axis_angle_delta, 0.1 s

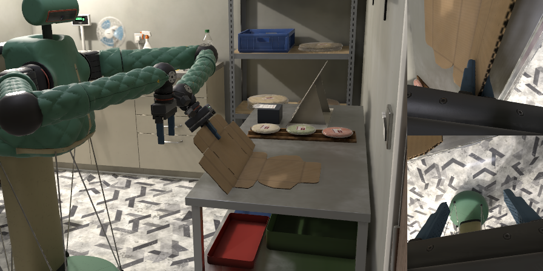R 635 -224 182, 0 0 -100, 1 -100 0, 90. L 751 -10 119, 64 1 -77, -77 -2 -64, 3. Base. Camera 1243 -1705 666, -29 91 -29, 95 29 -4

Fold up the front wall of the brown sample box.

right position: 0.0 0.0 0.0
left position: -2.0 0.0 -2.0; rotation: 0.05 -1.00 -0.03 10.1; gripper: 0.0
